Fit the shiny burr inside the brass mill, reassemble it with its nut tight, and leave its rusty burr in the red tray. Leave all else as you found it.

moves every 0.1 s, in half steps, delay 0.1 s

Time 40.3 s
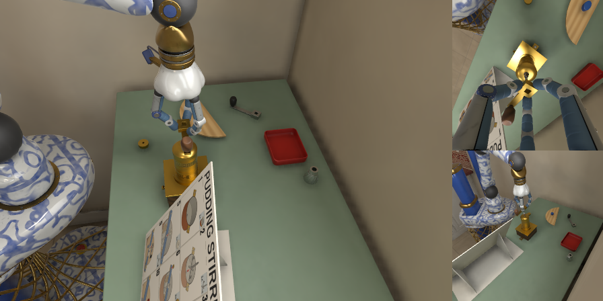C549 R487615367500600500596500527024t500482646i517509647m480511647e405549363

R569498567
R583516581500502500500
R585528585e590544523
R578546579499502498500e584548523
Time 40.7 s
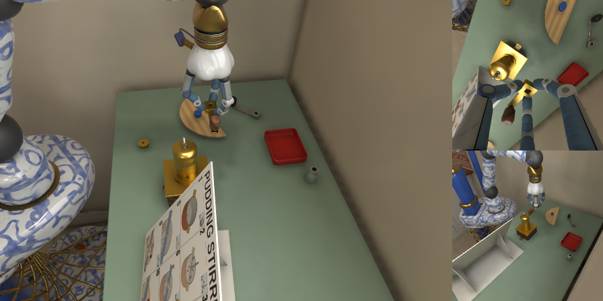C549 R504619384499600500597501526024t500482646i517509647m480511646e423556367

R567570568
R550596551
R532612533501502497500
R517622517
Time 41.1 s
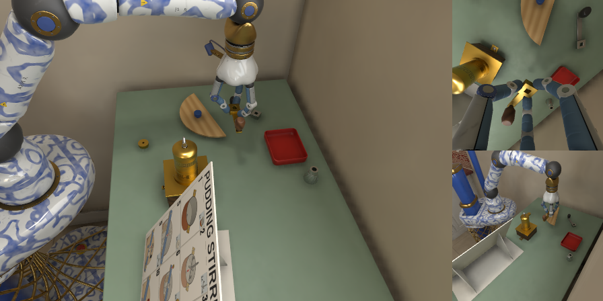C549 R513636394499600500597501525024t500482646i517509647m480511646e436565372

R507626506
R503624501
R499616498499502498500
R497598499
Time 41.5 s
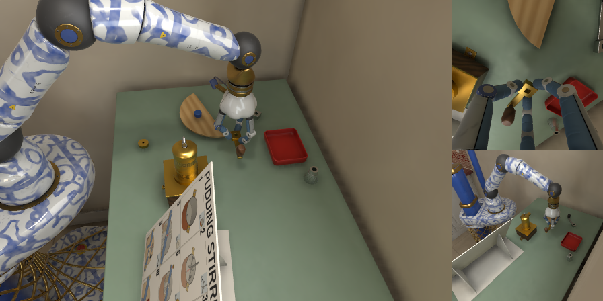C549 R514662395500600500597500524024t500482646i517509647m480511646e442571373

R497570499i480492490
R499544498
R499528498i481493491m519492491
R499514498t500505498i491496496m509496496
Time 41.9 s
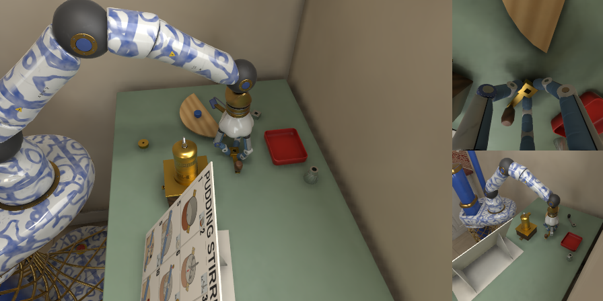C549 R514673394500600500597500523024t500482646i517510647m481511646e445574374

Rt500499500i500499500m500500501
R500504500i501500500m499500501
Rt500498500i501501500m498501500
Rt500498500i502502500m498501500
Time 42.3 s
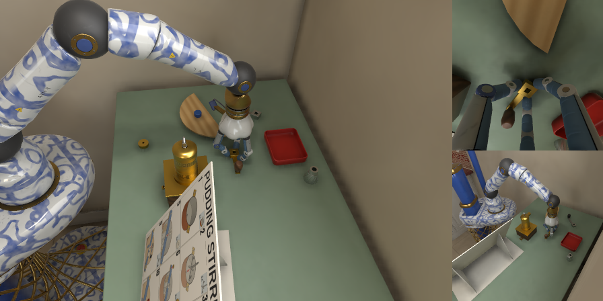C549 R514673394501600500597500523027t500480646i518509647m479511647e445574374

Rt500497500i503502500m497502500
Rt500491500i511507500m492506500
Rt500487500i515510500m487509500
Rt500486501i516510500m486509500
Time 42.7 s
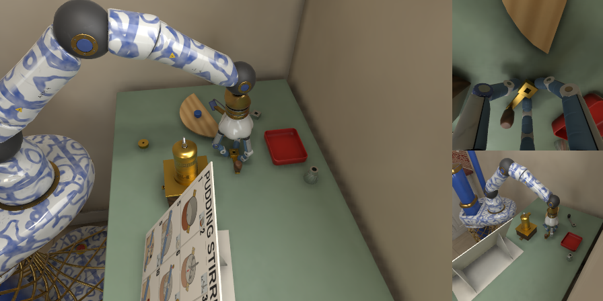C549 R514674394500600500597500523041t500473646i524514646m473515646e445574374

Rt500489501i513508500m489507500
R500500500t500492500m492505500
R500488500t500496500i503502500m498502500
R500470500t500501501i498499501m503498501
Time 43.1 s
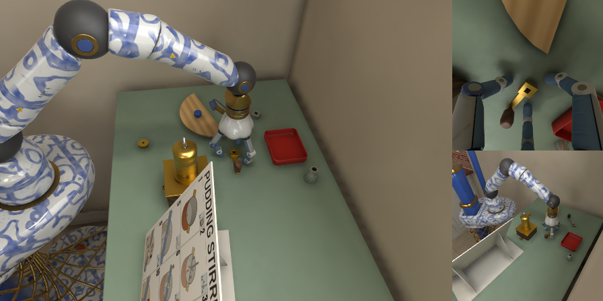C549 R514673395500600500597500523067t500462646i536521646m462522646e444574374

R499442498501502497500
R499418498502506495500t500494500i502501500m499500500
R497398499504514483500i503502500
R498388501507522474500i503502500
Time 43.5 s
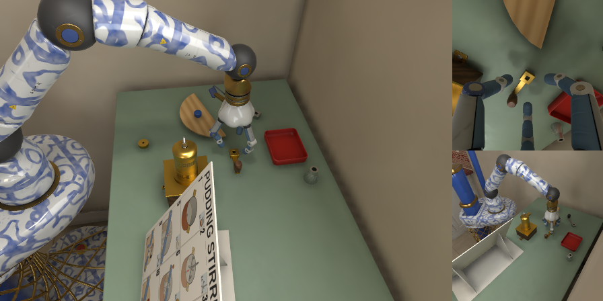C549 R514654394509600502598491516069t500457647i537521646m463521646e437566373

R496382500509526468500
R495382498511528468500
R491380493512530470500
R483384485514534475500
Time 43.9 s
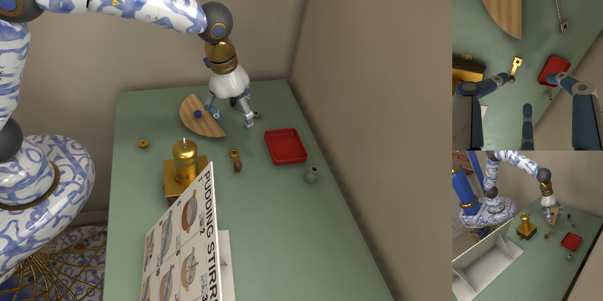C549 R513632394530595505595470497071t500456646i537522646m462522646e418554370

R469398469515536488500
R454416454513540501500
R438440436511542517500
R428466425510542531500
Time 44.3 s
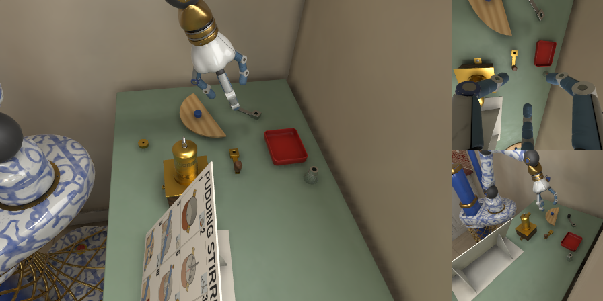C549 R504613384533594505590471466071t500456646i537522646m462522646e404549367

R423486418505542539500
R424500420501540540500
R435520433499532535500
R447544448496524529500
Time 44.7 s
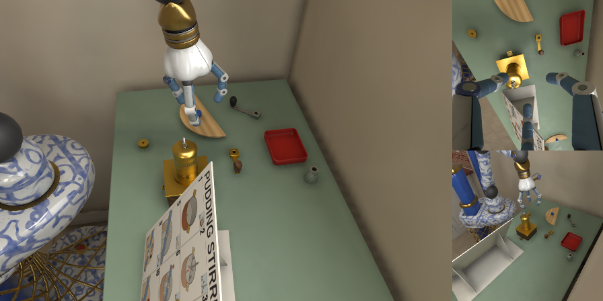C549 R486614367507600501580495440071t500456646i537522646m462522646e402548364

R471574469497514519500
R488594485497508510500
R496590495
R499574498501500502500t500503500i498499500m502499500
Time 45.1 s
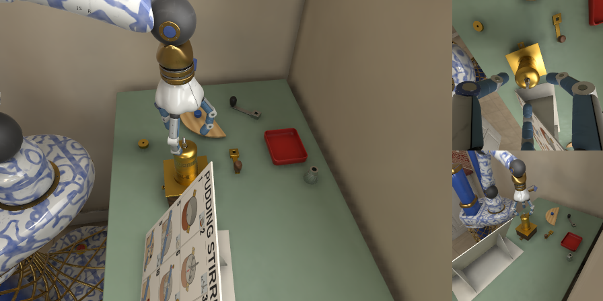C549 R483630364500600500577500436071t500456646i537522646m462522646e405549364

R500550500t500505500i496497500m504498500
R500530500
R498512501t500505500i496497500m504498500
Rt500505500i496498500m504498500
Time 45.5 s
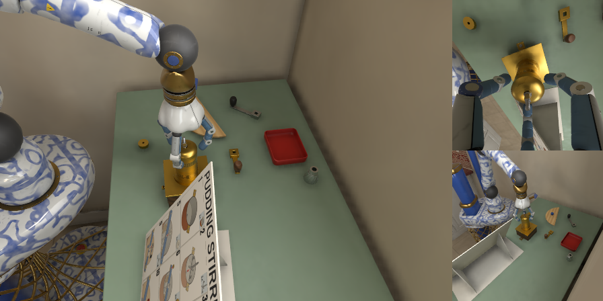C549 R483638364500600500577500436061t500462646i533519647m466520646e407550364

R500500500t500505500i496498500m504498500
Rt500505500i496498500m504498500
Rt500505500i496498500m504498500
Rt500505500i496498500m504498500
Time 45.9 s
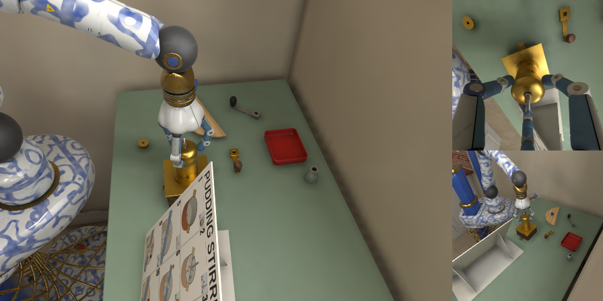C549 R483638364500600500577500436052t500467647i530517647m470517646e407550364

Rt500499500i501500500m504498500
Rt500503499i496497499m503498499
Rt500508497i489493496m509494497
Rt500514495i482490493m515491494
Rt500515495m516491494
R500500500t500514496
